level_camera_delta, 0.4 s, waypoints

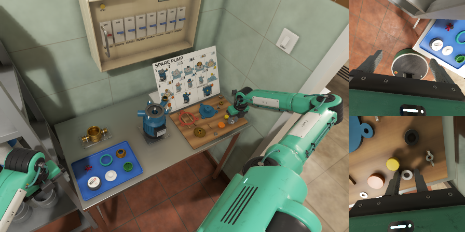R 427 972 790, 0 100 1, 93 0 36, 32. L -352 791 285, 0 100 0, 63 0 78, 110. Base. Camera 996, 7 77 63, 100 -9 0

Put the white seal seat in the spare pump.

R500488499500500500491 L500500499500500500500 B500500500
